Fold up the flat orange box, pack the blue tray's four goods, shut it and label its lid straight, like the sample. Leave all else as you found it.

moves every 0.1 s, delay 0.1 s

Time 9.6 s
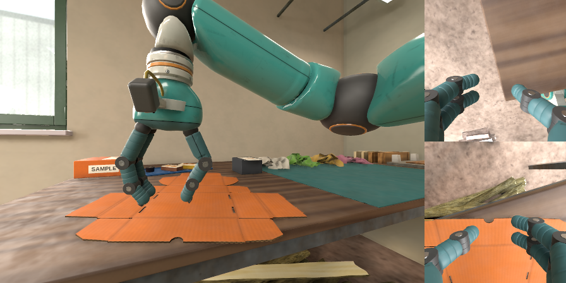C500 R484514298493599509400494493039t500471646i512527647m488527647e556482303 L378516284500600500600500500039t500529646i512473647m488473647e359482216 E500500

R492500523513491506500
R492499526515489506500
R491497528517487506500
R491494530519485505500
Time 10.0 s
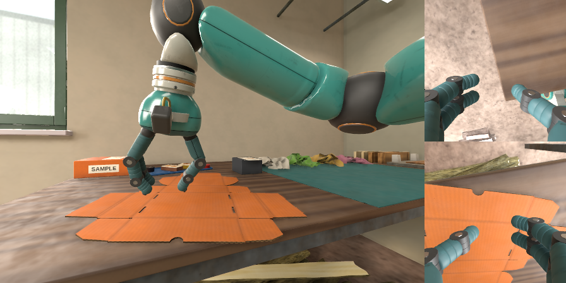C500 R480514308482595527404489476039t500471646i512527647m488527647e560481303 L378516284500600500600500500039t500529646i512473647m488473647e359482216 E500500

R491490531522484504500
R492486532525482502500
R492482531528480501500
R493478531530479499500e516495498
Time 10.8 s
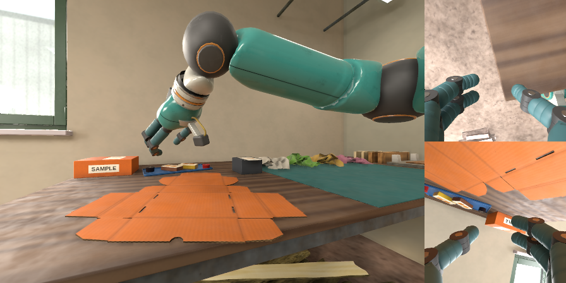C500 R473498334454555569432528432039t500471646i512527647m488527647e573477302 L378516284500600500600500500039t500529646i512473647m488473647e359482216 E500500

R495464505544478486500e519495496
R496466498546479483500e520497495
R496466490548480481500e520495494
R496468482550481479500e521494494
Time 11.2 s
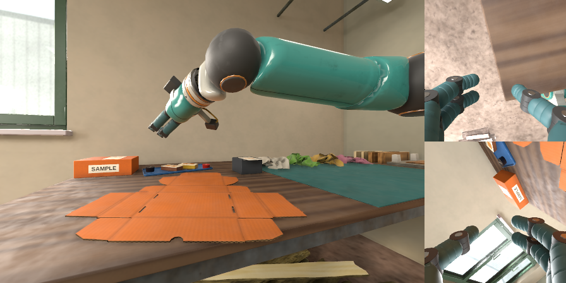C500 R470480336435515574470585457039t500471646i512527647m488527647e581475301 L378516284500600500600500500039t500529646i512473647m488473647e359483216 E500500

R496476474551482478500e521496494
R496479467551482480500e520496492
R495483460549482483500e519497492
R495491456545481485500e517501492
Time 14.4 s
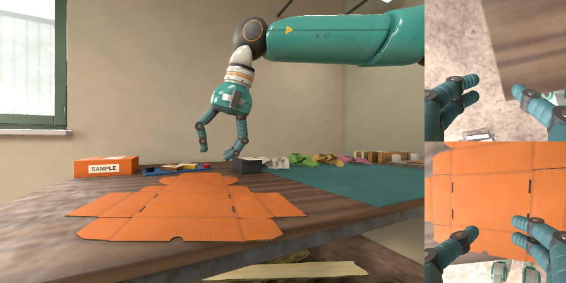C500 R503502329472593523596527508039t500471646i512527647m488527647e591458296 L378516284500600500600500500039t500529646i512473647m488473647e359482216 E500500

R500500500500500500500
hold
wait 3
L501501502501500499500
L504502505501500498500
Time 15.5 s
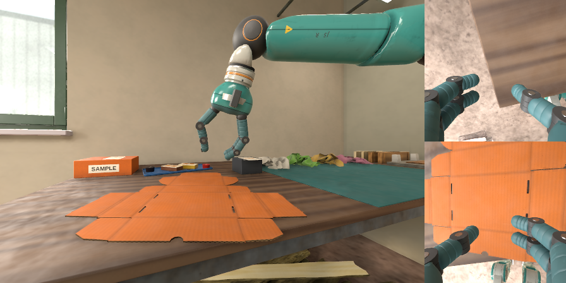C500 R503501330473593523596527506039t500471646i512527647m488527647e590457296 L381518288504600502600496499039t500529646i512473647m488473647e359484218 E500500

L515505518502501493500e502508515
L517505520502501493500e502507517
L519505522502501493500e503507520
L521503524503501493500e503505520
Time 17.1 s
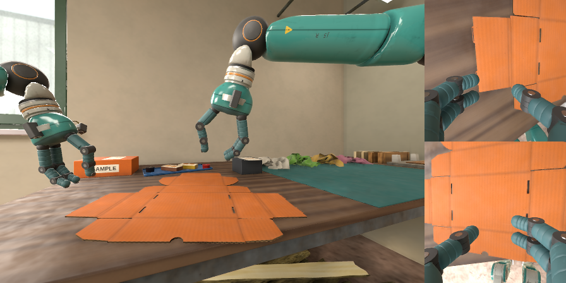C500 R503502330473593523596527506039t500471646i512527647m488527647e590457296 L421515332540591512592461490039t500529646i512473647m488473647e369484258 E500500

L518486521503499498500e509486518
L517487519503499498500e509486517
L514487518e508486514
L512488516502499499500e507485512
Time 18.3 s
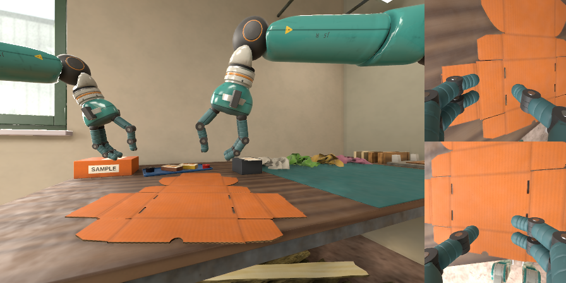C500 R503502329472593523596527506039t500471646i512527647m488527647e590458296 L434502350542588521591459490039t500529646i512473647m488473647e377469273 E500500

hold
hold
R496504502t500505500i500495500m500495500 L501504505499500500500
R491509504499500500500 L503511510497500500500
R485515506498500500500t500505500i500495500m500495500 L506520519493500500500
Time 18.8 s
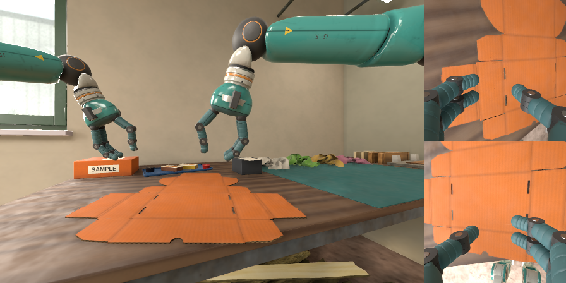C500 R503502330472593523596527507039t500471646i512527647m488527647e590458297 L434502350542588521591459490039t500529646i512473647m488473647e378469273 E500500

R482518506t500505500i500495500m500495500 L509527526491500500500
R481519507499500500500t500505500i500495500m500495500 L511532529489500500500
R481518507498500500500t500505500i500495500m500495500 L511532529489500500500
R481519507t500505500i500495500m500495500 L510531524491500501500
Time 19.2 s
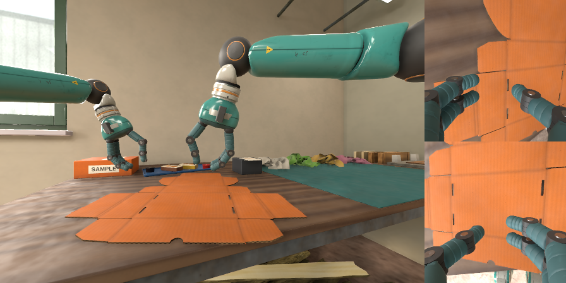C500 R495510332473594521596527506024t500479646i512520647m488520647e583462300 L438513360543590509590457495039t500529646i512473647m488473647e389474285 E500500

R481519507499500500500t500505500i500495500m500495500 L508529518494500501500
R481519506498501500500t500505500i500495500m500495500 L505522510
R481519506t500505500i500495500m500495500 L502515504
R483520506499500501500t500505500i500495500m500495500 L500509500500499500500
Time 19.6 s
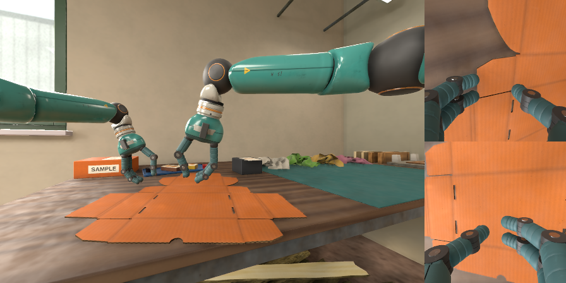C500 R487518335473595518596527505013t500485646i512515647m488515647e574467302 L442525368543590500590457499039t500529646i512473647m488473647e404478294 E500500

R487522505t500505500i500495500m500495500 L500503500
R493525503t500505500i500495500m500495500
R497526501500500500500t500505500i500495500m500495500
R499522500t500501500i500499500m500499500
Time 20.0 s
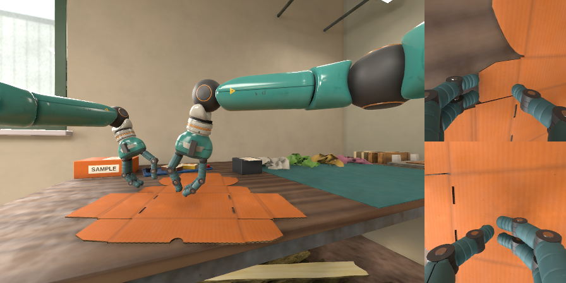C500 R481526337472595517596527504002t500490646i512510647m488510647e568472303 L442528368543590500590457500039t500529646i512473647m488473647e404480295 E500500

R500517500t500506497i500495498m500495498
R500513500t500514493i500489495m500491496
R499514499t500521488i500484492m500487494
R499513499t500515492i500490495m500493498
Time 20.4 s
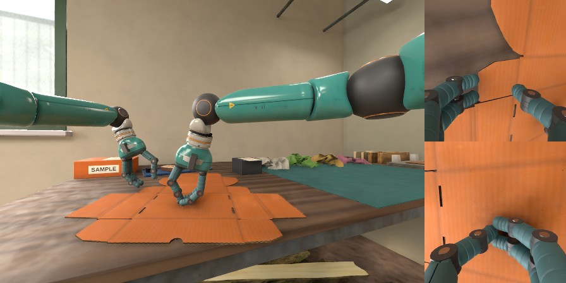C500 R481534338472594517596528504000t500494645i512505646m488502643e568476303 L442527368543590500590457500039t500529646i512473647m488473647e404480295 E500500

Rt500519489i500487493m500489496
hold
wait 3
L500500502
hold
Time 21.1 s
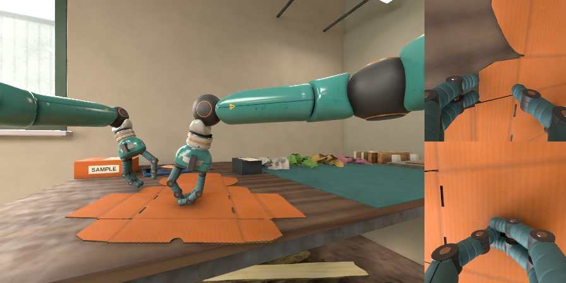C500 R481534338471594518596529505000t500497643i512501644m488500642e568476303 L442528368543590500590457500039t500529646i512473647m488473647e404480295 E500500

L500501502
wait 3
R501514499
R501516499
R501517499
hold
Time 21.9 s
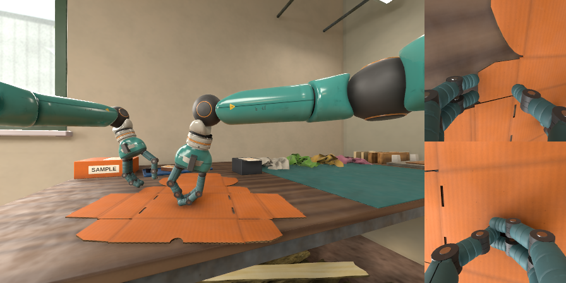C500 R481534338471594518596529505000t500497643i512501644m488500642e568476303 L442527368543590500590457500039t500529646i512473647m488473647e404480295 E500500

hold
R501518499 L499502502
L499504501
L500506501
L500506502
L500506502
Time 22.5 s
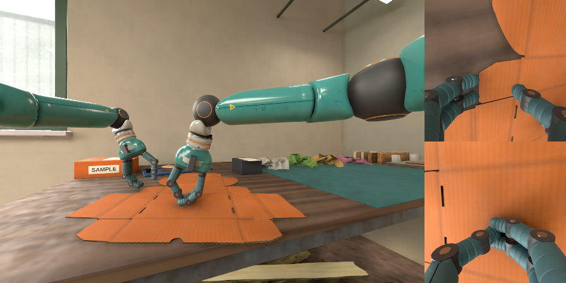C500 R480534338470594518596529505000t500497643i512501644m488500642e568477303 L442529368543590500590457500039t500529646i512473647m488473647e404480295 E500500

L499506501
L499506501
L499506502
L500501502
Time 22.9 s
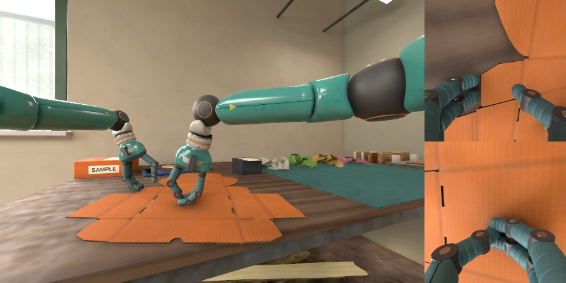C500 R480534338470594518596529505000t500497643i512501644m488500642e568477303 L442530368543590500590457500039t500529646i512473647m488473646e404481295 E500500

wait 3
Lm500499500
hold
L500502501
L504502499
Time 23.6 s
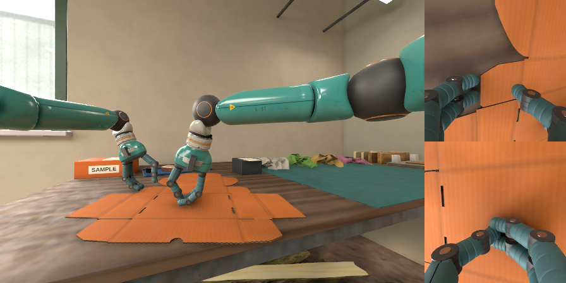C500 R480534338470594518596529505000t500497643i512501644m488500642e568477303 L442530368543590500590457500039t500529646i512473647m488472647e404481295 E500500

L508502497499501501500
L509502498
L508502500i500499500
L508499501500500502500
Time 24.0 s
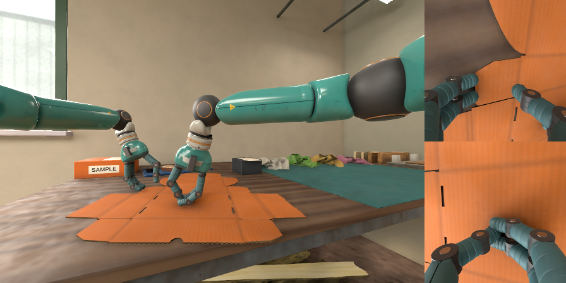C500 R481534338471594518596529505000t500498643i512501644m488500642e568477303 L444530367541591500591459499041t500529646i512471647m488471647e404481295 E500500

L508496501500501505500i500502500
L508492501500501507500i500504500m500504500
L509489501500500509500
R502518499 L512488501500500512500i500507499m500507499
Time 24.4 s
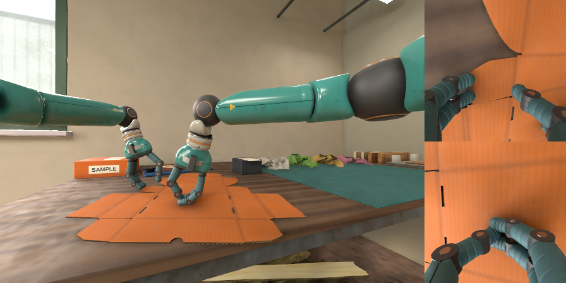C500 R481534338471594518596529505000t500498642i512502644m488500642e568477303 L446529367536593500593464499044t500529646i512467647m488468647e406479296 E500500

L514488501500500513500i500508499m500508499
L517489502500501513500i500509499m500509499
L518490502500501513500i500510498m500510498
L520493501500501512500i500511498m500510498
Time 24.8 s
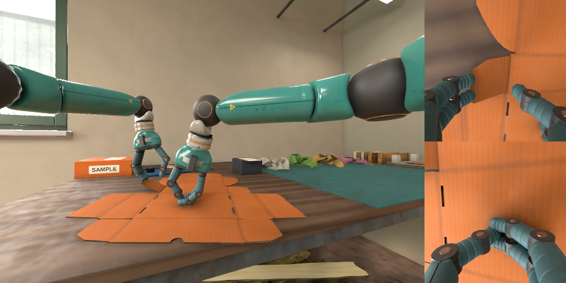C500 R481534338471594518596529505000t500498642i512502644m488500642e568477303 L449523367515599500599485499044t500529646i512467647m488468647e412473299 E500500

L519496501500501510500m500511498
L514500502500500506500i500511498m500511498
Li500512498m500511498
Li500512498m500511498
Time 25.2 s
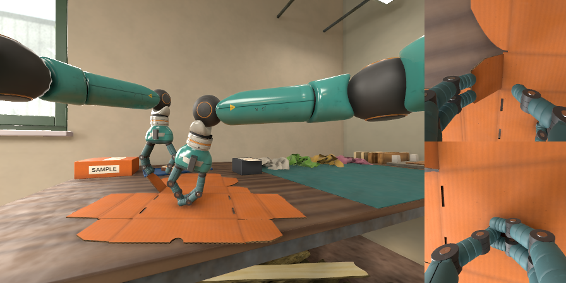C500 R481534338470594518596529505000t500498643i512501644m488499642e568477304 L454519367498600500600502499042t500529646i512469647m488469647e420469302 E500500

L505506501i500511498m500511498
Li500511498
hold
L505507502499501498500m500510499
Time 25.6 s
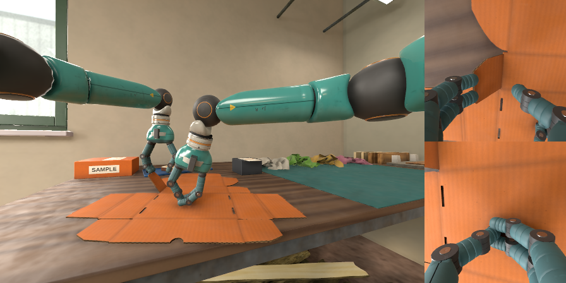C500 R481534338471594518596529505000t500498643i512501644m488499642e568477304 L454518367498600501600502500040t500529646i512472646m488472646e421468302 E500500

hold
hold
L503508501499501496500m500508499
L496506502499501490500
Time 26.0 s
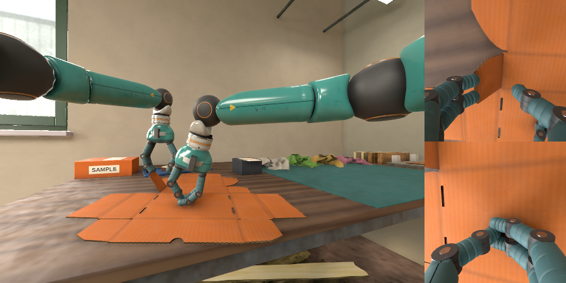C500 R481534338471594518596529505000t500498643i512501644m488499642e568477304 L454518367498600500600502499038t500529646i512473646m488473646e421468302 E500500

L489504502499501484500i500508499
L484505502500500482500i500506499m500506500
L482508502500500484500m500503500
L481509502499500485500i500501500m500500501
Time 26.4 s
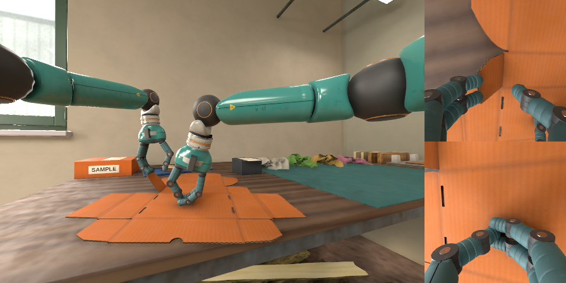C500 R480534338470594518595529505000t500498643i512501644m488499642e568477304 L451518367512599500599488499034t500529646i512477646m488478646e413471300 E500500

L481510502499500486500i500494501m500495501
L482521502500500485500i500493502m500493501
L486530502500500485500i500494501m500494500
L495524502499500489500
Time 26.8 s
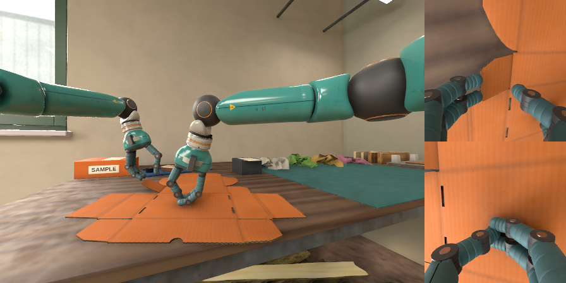C500 R480534338470594518595529505000t500498643i512501644m488499642e568477303 L443524367536593500593464499036t500529646i512476646m488476647e404477296 E500500

L505511501500500493500i500498500
L513503501500500495500
L516500501500500496500
L519494501
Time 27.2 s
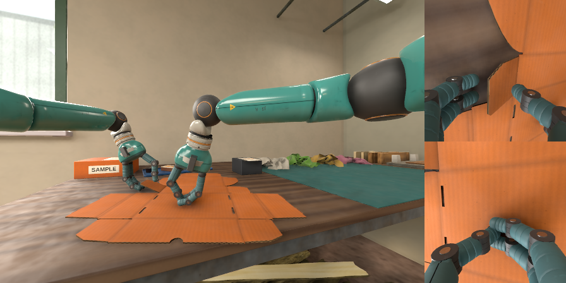C500 R480534338470594518595529505000t500498643i512501644m488499642e568477303 L444530367548588500588452499039t500529646i512472647m488472646e403482294 E500500

L520487502
L521483502499500501500
L522482501499500503500
L525487500500500505500
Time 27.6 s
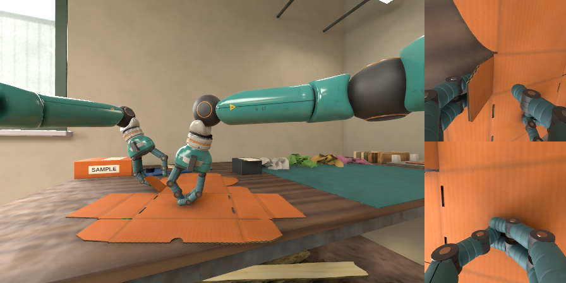C500 R481534338470594518596529505000t500498643i512501644m488499642e568477303 L453524367549587499587451499040t500529646i512471647m488472647e406480296 E500500

L528493500500500505500i500501500
L529500501500500504500
L528507501500500504500i500502500
L525513501500500504500i500502499m500502500
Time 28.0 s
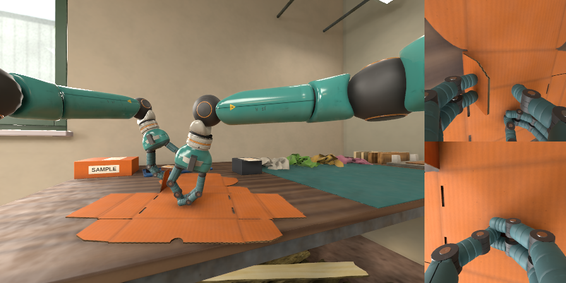C500 R480534338470594518596529505000t500498643i512501644m488499642e568477303 L464521367543590499590457499041t500529646i512471647m488471647e412477299 E500500

L520518501500500505500i500503499m500501500
L515520502500500505500
L510519502500500504500i500501500
L505513502
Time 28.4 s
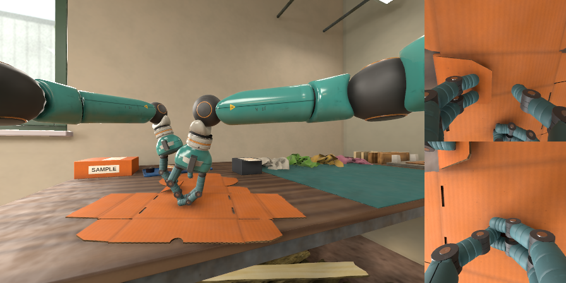C500 R480534338470594518596529505000t500498643i512501644m488499642e568477303 L473527367536593499593464499039t500529646i512473646m488472647e419479301 E500500

L501507501i500499501
L501506501m500499501
R502519499 L499502501i500498501
L494494501
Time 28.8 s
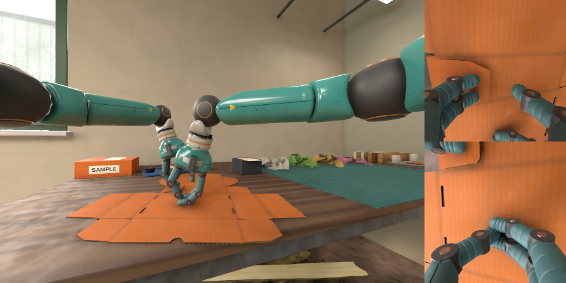C500 R481534338470594518596529505000t500498643i512501644m488499642e568477304 L474529367534594500594466499039t500529646i512473646m488473646e420479302 E500500

L488485502m500499501
R502519499 L482482502500500501500
L480487502500500502500
L481494502499500504500
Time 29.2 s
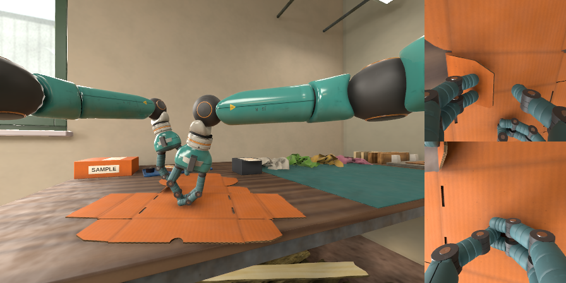C500 R480534338470594518595529505000t500498643i512501644m488499642e568477303 L469522367533594500594467499040t500529646i512472647m488471647e418476301 E500500

L484498502499500506500t500495500i500505500m500505500
L489501502500500508500t500494500i500506500m500506500
L493503502500500509500m500506500
L496504502500500509500t500494500i500506500m500507500
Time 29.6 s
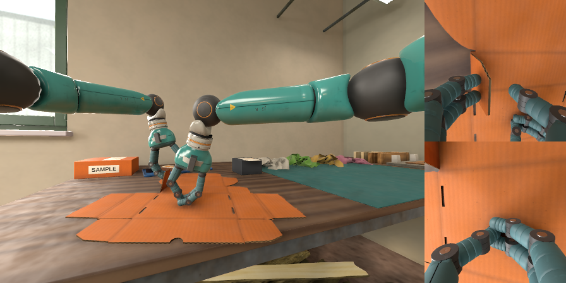C500 R480534338470594518595529505000t500498643i512501644m488499642e568477303 L463521367524597500597476499031t500524646i512476647m488476647e416473301 E500500

L497504502500500509500t500494500i500506500m500506500
L498504501500500508500t500494500i500506500m500507500
L498503501500500508500t500494500i500506500m500507500
L498502502500500507500t500494500i500506500m500507500
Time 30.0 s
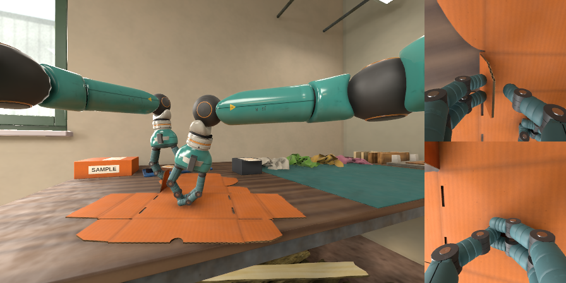C500 R480534338470594518595529505000t500498642i512501644m488499642e568477303 L461522367511599500599489499018t500518646i512482647m488483647e420472302 E500500

L498502502500500507500t500494500i500506500m500507499
L498503502500500505500t500494500i500506500m500507499
L498503501500501503500t500494500i500506500m500507500
L497504501500500502500t500494500i500506500m500506500
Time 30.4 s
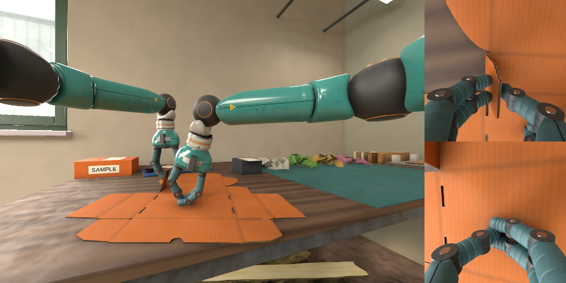C500 R480534338470594518595529505000t500498643i512501644m488499642e568477303 L460523367502600500600498499004t500510646i512489647m488490647e423470303 E500500

L497504502500500502500t500499499i500504499m500501499
Lt500494497i500504498m500504498
Lt500489494i500506496m500507496
L499504502499500500500t500486493i500508496m500510496
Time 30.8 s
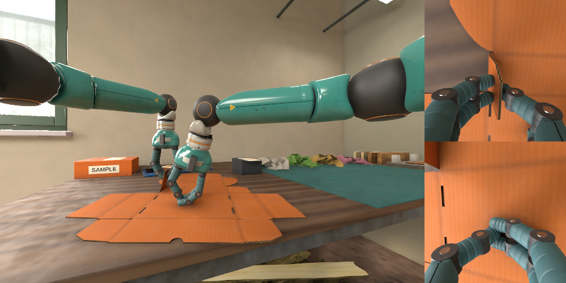C500 R480534338470594518595529505000t500498643i512501644m488499642e568477304 L460523367500600500600500499000t500509646i512492647m488492647e423470303 E500500

hold
hold
L499501497505500499500
L498498492511500499500
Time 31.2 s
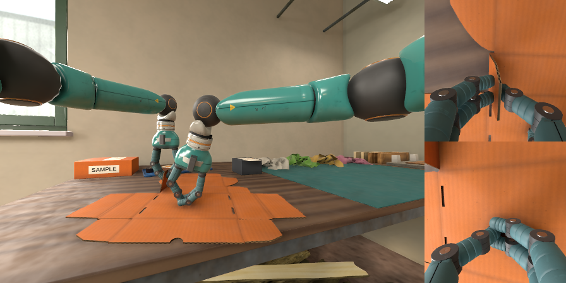C500 R480534338470594518595529505000t500498643i512501644m488499642e568477303 L459523367500600501600500499000t500508645i512492646m488493646e423470303 E500500

L497497486515500498500
L498497482517500498500
L498499480517500498500
L499501478517501497500
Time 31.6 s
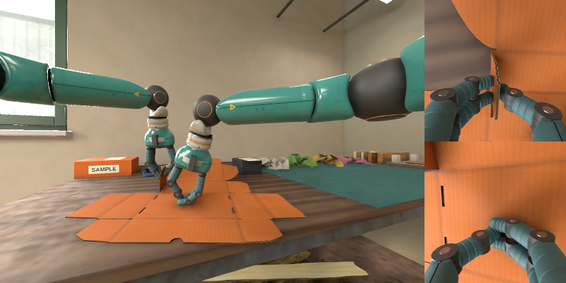C500 R480534338470594518595529505000t500498642i512501644m488499642e568477303 L458521363501598522600500499000t500508645i512492646m488493647e407470297 E500500

L499504476516501497500
L499507475514501497500
L499511474509501497500
L499515475504502498500
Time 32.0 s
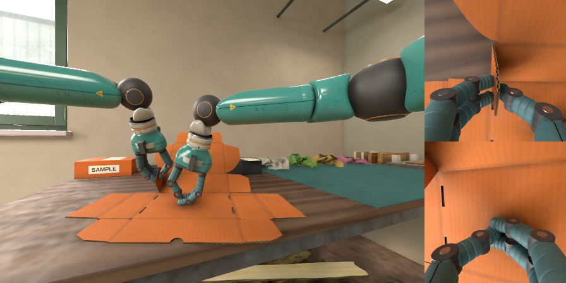C500 R480534338470594518595529505000t500498642i512501644m488499642e568477303 L458522353504588548600497497000t500508645i512492646m488493647e392471288 E500500

L498520478501502498500
L498522482499501498500
L499518488498501498500
hold
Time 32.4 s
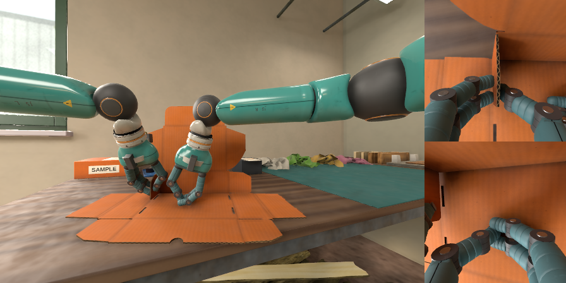C500 R480534338470594518595529505000t500498642i512501644m488499642e568477303 L457528345507586551600494496000t500508645i512493646m488493647e386474283 E500500

L501498503498500500500
L502489511498499502500m500510495
L503483521497499502500
L503484528495499502500
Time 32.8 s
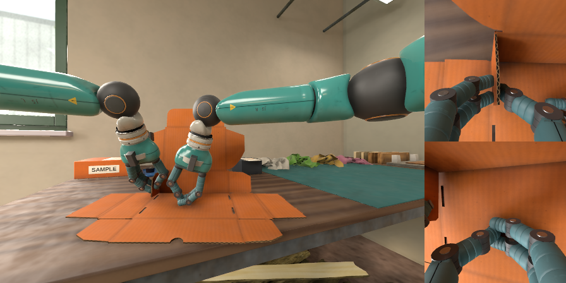C500 R481534338470594518595529505000t500498643i512501644m488499642e568477303 L457526347506586550600495496000t500508645i512492646m488493646e387474284 E500500

L502490527492499502500
L500496521491499502500t500491496i500507497m500506498e519493514
L498499513494500501500t500497499i500502499m500502500
L496500503t500501500i500499500m500499501
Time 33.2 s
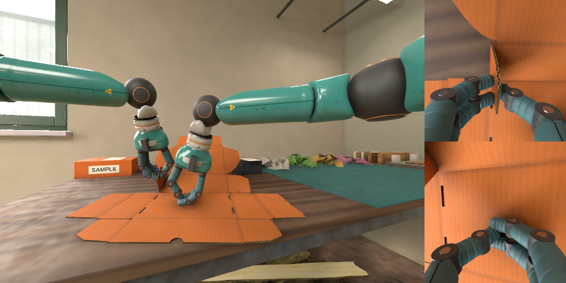C500 R480534338470594518595529505000t500498643i512501644m488499642e568477303 L458520356503592539600498498000t500509645i512492646m488494645e395471290 E500500

L495500485t500502499i500497500m500498500
L494500469t500502499i500496500m500497500
L491500461497500497500t500503499i500495500m500496499
L488502461493501493500t500512500i500488500m500487500
